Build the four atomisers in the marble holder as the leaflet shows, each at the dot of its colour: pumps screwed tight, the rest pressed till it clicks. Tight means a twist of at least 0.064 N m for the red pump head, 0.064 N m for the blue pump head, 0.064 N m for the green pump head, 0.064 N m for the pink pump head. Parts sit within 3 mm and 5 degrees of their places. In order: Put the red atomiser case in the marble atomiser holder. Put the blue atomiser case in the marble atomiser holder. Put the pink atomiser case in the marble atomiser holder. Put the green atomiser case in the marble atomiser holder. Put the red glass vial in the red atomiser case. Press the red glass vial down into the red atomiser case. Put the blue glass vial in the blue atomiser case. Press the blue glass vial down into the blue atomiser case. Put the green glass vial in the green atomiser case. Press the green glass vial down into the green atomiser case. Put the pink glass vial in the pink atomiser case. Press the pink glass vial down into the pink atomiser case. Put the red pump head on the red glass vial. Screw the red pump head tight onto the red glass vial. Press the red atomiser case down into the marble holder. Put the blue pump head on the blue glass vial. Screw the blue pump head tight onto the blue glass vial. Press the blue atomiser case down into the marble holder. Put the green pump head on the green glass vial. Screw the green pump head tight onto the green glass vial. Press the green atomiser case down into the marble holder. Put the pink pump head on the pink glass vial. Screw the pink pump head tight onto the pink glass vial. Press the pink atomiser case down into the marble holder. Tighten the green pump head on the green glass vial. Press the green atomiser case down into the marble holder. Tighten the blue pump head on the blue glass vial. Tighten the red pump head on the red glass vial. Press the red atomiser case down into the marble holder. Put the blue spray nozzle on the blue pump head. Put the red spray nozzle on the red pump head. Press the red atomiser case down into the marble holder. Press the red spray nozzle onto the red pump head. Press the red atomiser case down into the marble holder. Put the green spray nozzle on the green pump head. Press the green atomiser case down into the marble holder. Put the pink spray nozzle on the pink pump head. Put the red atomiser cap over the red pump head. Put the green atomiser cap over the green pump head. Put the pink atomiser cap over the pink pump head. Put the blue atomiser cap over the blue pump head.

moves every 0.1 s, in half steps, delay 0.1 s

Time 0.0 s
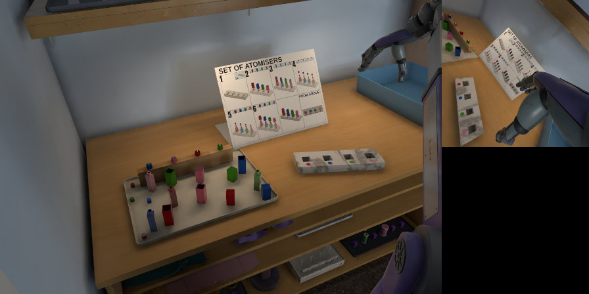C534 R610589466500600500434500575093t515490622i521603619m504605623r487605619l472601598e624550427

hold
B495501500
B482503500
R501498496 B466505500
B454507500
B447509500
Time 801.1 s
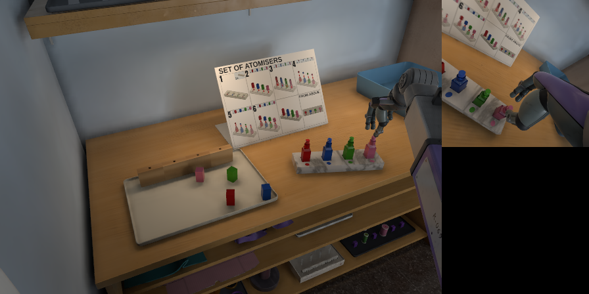C534 R610630456500600500498500600026t515527622i524568623m506568623r491532578l482532569e610585405

R390478462
R387490460
R387496460499502502500
R388498461
R388498461
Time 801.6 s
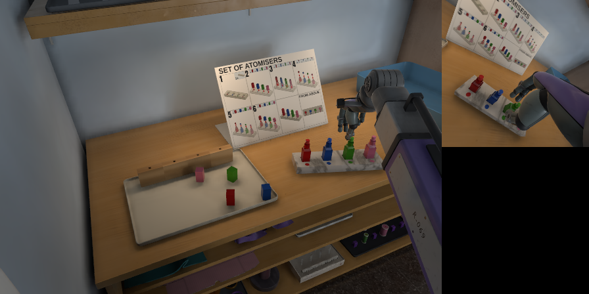C534 R586626448500600500500500600026t515527622i524568623m506568623r491532578l482532570e588582396

R387498460500502500500
R387500460
R387500460
R388500461
R388502461499502502500
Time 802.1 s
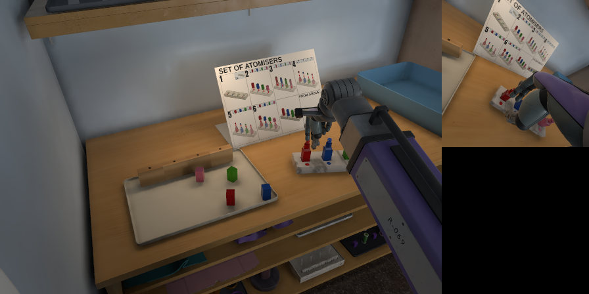C534 R556626437501600501502499600026t515527622i524568623m506568623r491532578l482532570e566582386

R388506461
R388510461
R390514462
R392518462498502501500
R392522462
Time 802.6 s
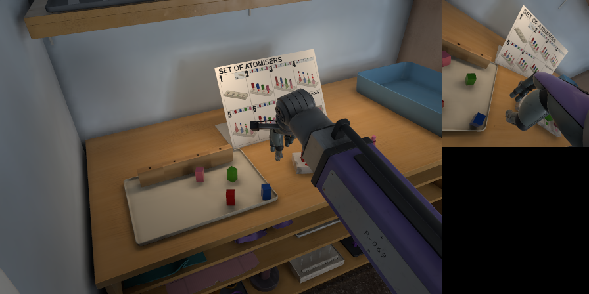C534 R532628429500600501503499600026t515527622i524568623m506568623r491532578l482532570e544584378

R394528463499502502500
R396536463
R404550465
R415558471500502500500
R443556481
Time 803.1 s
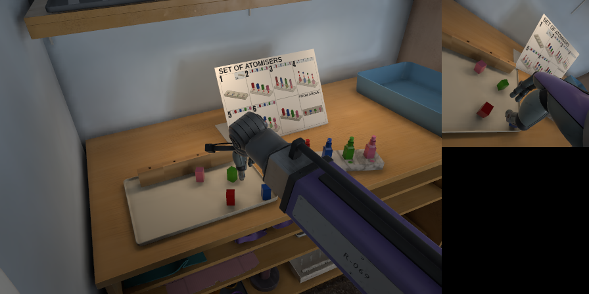C534 R505638419500600500504500600026t515527622i524568623m506568623r491532578l482532570e523591371

R468548488
R491528495499500502500
hold
hold
hold
hold
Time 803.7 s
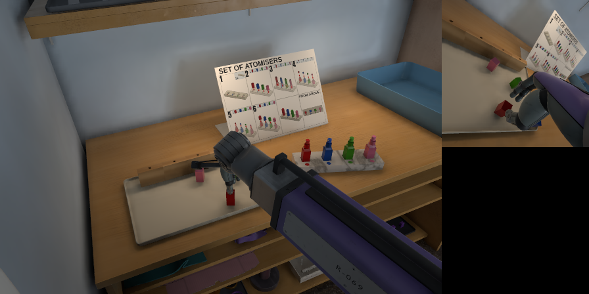C534 R498646416500600500505500600026t515527622i524568623m506568623r491532578l482532570e516598369

hold
hold
R504498501
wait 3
R501512498t500498500i500502500m500502500
R498526499500502500500t500495500i500505500m500505500
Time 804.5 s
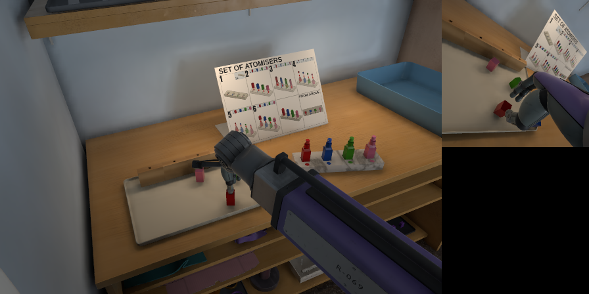C534 R499646417500600500505500600026t515527622i524568623m506568623r491532578l482532570e516598369

R498532499
R500530500
R502522499
R502518499
hold
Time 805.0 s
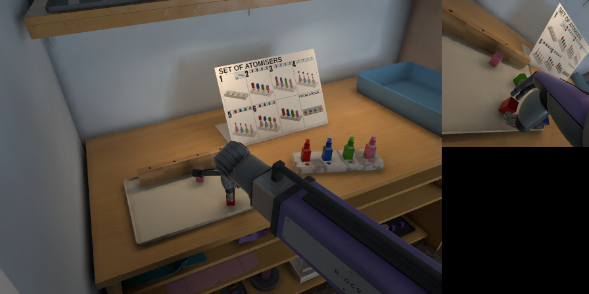C534 R498653416500600500506500600036t515522622i524573623m507573623r491532578l482532570e516604369

R500502500
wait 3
Rt500504500i500498500m500497500
Rt500506500i500497500m500495500
Ri500497500
Rt500505500i500497500m500495500
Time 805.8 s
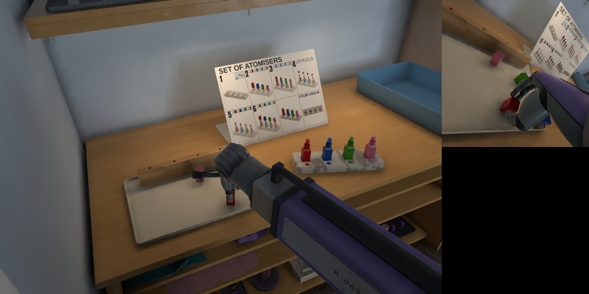C534 R498654416500600500506500600029t515526622i524571623m507570623r491532578l482532570e516605369

Rt500504500i500497500m500495500
Rt500504500i500497500m500495500
Rt500499500i500497500m499500500
Ri500496500
Rm500500499
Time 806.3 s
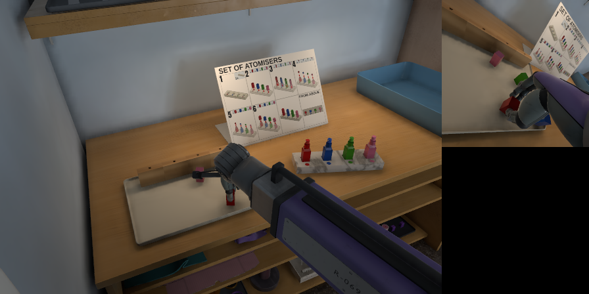C534 R498654416500600500506500600023t515529622i524567623m506566623r491532578l482532570e516605369

Ri500496500
Rt501505499i499499500m500498500
Rt502514496i499495499m500494498r500499497l501499498
Rt502522492i498491497m500490496r500499496l501499496
Rt502522492i498489497m500489496r500499496l502499496
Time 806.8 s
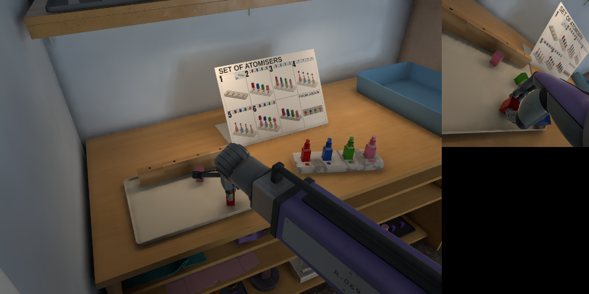C534 R498654416500600500506500600020t515530622i524565623m506565623r491531577l482532569e516605369

Ri498488497m499488496r500499496l502499496
Rt502521492r500499496l501500496
Rr500499496l501499496
Rr500499496l501499496
Rr500499496l501500496
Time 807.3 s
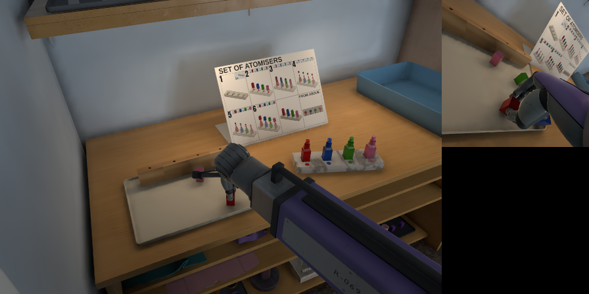C534 R498654416500600500506500600019t515530622i523564623m506564623r492530572l484531562e516605369

R502496501
R502480501i499489497r500499496
R504458501r500500496l500500498
R511428505499498502500
R521410513r500500496
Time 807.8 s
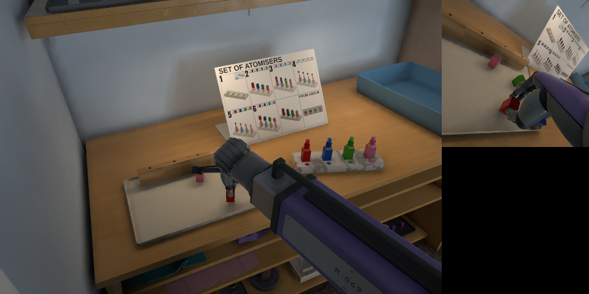C534 R499649417500600500506500600019t515530622i523564623m506564623r492529567l484531557e516602369

R539402524500498500500
R553406532500498500500
R567416541500496500500
R578428548
R586446554
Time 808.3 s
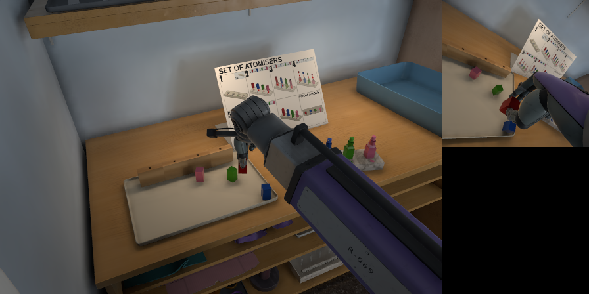C534 R510627424499600500504500600019t515530622i523564623m506564623r492529565l484531556e524584374

R592460556500498500500
R597474560
R599484560500496500500
R599492560
R599496560
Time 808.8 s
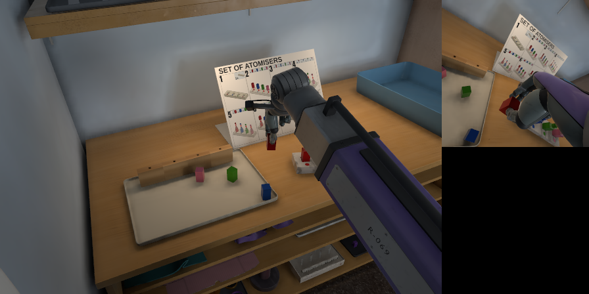C534 R532620438499600499501501600019t515530622i523564623m506564623r492529565l484531556e542577387

R599502560502498499500t501521492m500489495r500500498
R597508560
R593514559501498498500
R587520553500498500500
R565526540
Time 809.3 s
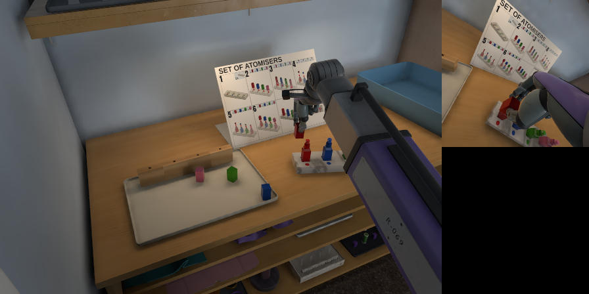C534 R553621452499600499499501600019t514530622i523564623m506564623r492528565l483531556e561577400

R541528524
R518518509
hold
hold
hold
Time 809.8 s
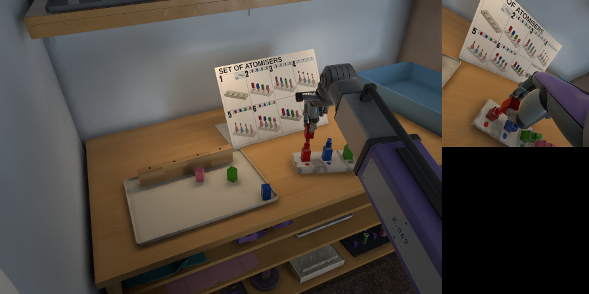C534 R562626458499600499499501600019t514530622i523564623m506564623r492528565l483531556e569581406

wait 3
R499500498
hold
hold
R500498500
hold
hold
R499500498501500496500
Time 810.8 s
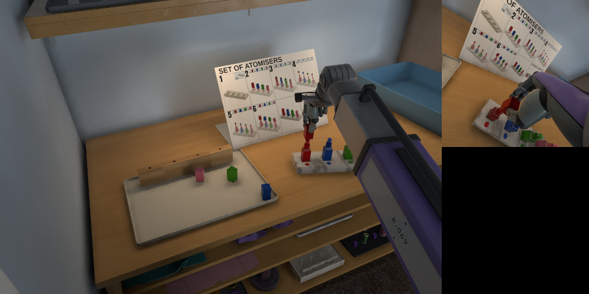C534 R562626458499600499499500600019t514530622i523564623m506564623r492528565l483531556e569581406

R499502498504502495500
R499506498
R501510498
R501512498
R501512498
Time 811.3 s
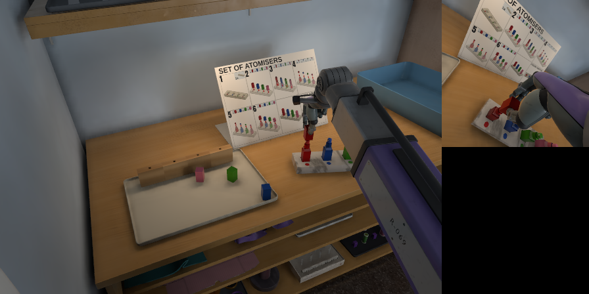C534 R562627458502600501500499600019t514530622i523564623m506564623r492528565l483531556e567583405

R501510498
R500510500
R500510500
R501512498
R501512498
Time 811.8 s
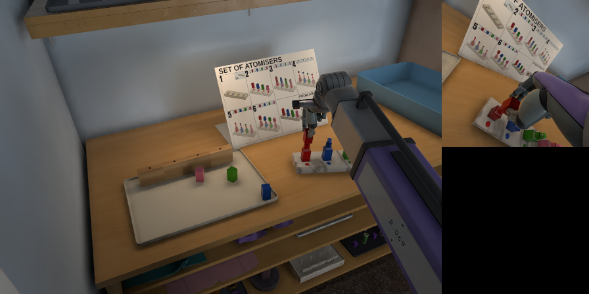C534 R561630458502600501500499600019t514530622i523564623m506564623r492528565l483531556e567585405

R501512498
R500510500
R500510500
R501510498
R501512498
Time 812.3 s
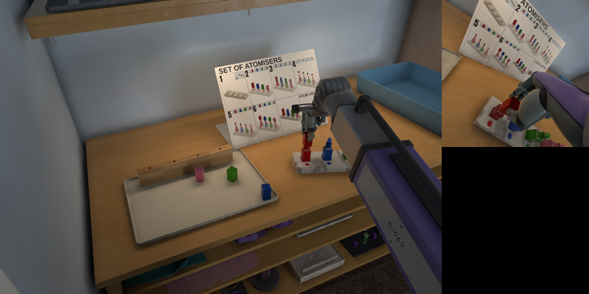C534 R561634458502600501500499600019t514530622i523564623m506564623r492528565l483531556e567588405

R501512498
R500512500
R500510500
R500508500
R501504498
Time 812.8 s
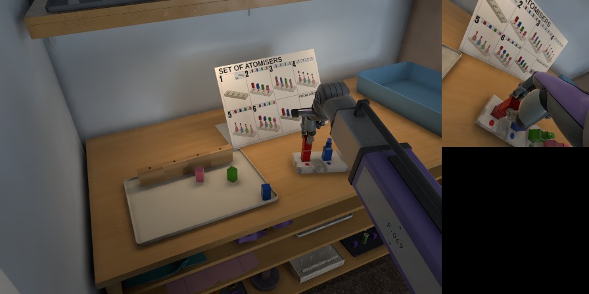C534 R561637458502600501500499600019t514530622i523564623m506564623r492528565l483531556e567591405

R501502498
R501502498
hold
R500498500
hold
hold
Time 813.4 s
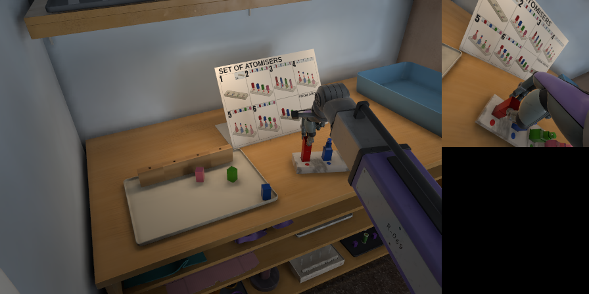C534 R561638458502600501500499600019t514530622i523564623m506564622r492528565l483531556e567591404

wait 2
Ri499490498m499488495
hold
R501500498
R502502499
R502504499
R501506498
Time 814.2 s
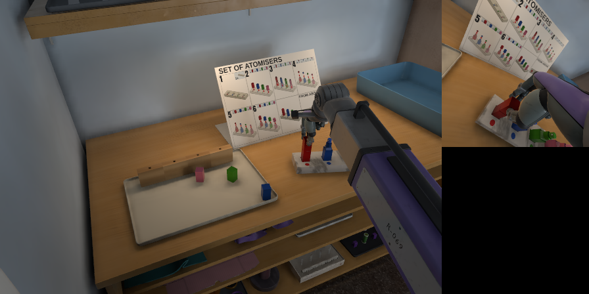C534 R561638458502600501500499600019t514530622i524564623m506564622r492528565l483531556e567591404

R501508498
R500510500
R500512500
R500514500
R500514500
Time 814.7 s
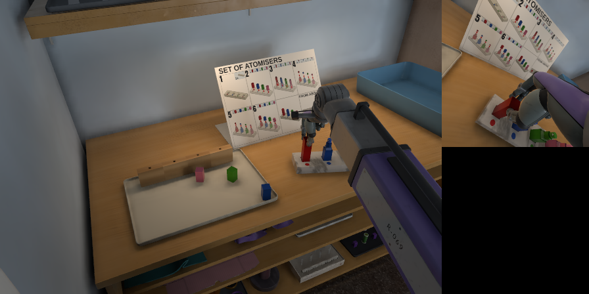C534 R561638457501600501500499600019t514530622i524564623m506564622r492528565l483531556e567592404

R500500500500500500500
hold
Rt503521493i499490497
hold
hold
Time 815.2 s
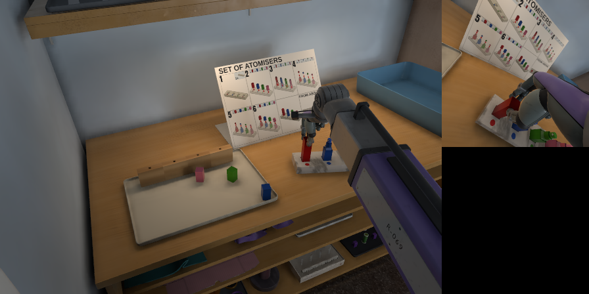C534 R561638457502600502500498600019t514530622i524564623m506564622r492528565l483531556e567592404

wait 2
R501498498498500499500
R502496499
hold
R501496498
hold
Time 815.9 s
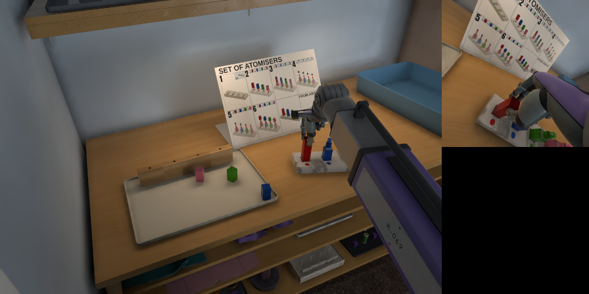C534 R562638457502600500500500600019t515530622i524564623m506564622r492528565l483531556e567591405

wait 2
Rt501511497i499495499m500494498r500500499
Rt500501500i500501500m500501500r500500501l501500500
Rt500499500r499500500l500500499
Rr500500499l499500500
Rt500499500i500501500m500500499r500500499l500500501
Rm500501500l500500501
Rt500495500i500505500m500505500r500500501
Rt500493499i500507500m500507500r500501505l500500506
Rt500495499i499505500r500501506l500499507
Ri499503500m500503500l499501508
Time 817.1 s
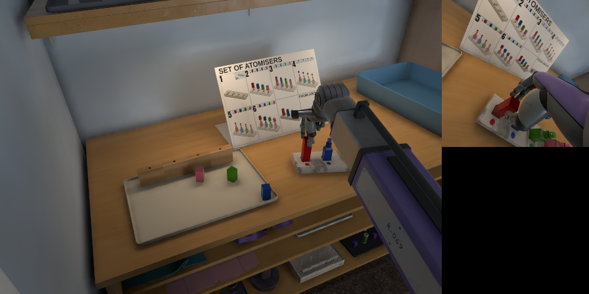C534 R562637457502600501500499600033t514523622i525571623m506572623r492529568l483530559e567591404

Rr500501503l500501505
Rr499501503
R500486500r499501503l500502504
R500466500r499501503l500502504
R483448495500508500500r500501503
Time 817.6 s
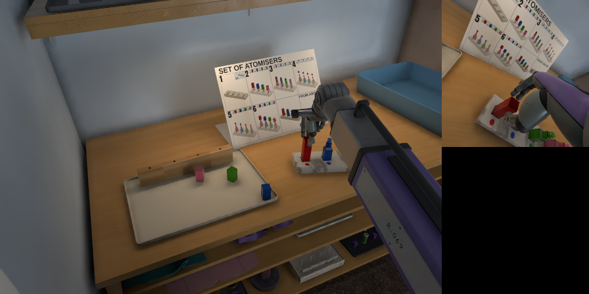C534 R562636457502600501500499600036t514522621i524573623m506573623r491530574l482532566e567591405

R450444487500518500500r500501503
R414450479500528500500l500500502
R393466475500532500500r500500501
R385482472500534500500
R381492473501534502500l500500501
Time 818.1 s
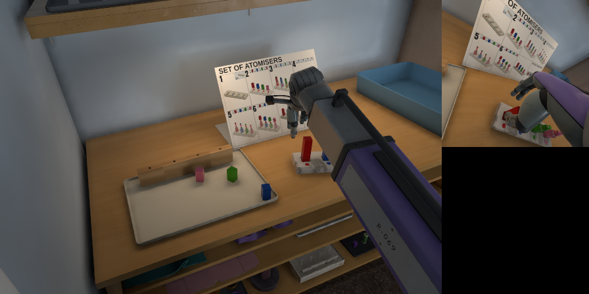C534 R545626453502600500518499598036t514522621i524573623m506573623r491532578l482532569e552582402

R381500471501532502500l500500501
R381510471499532502500
R385524472500534500500l500500501
R390538476499534502500
R402556478499532502500
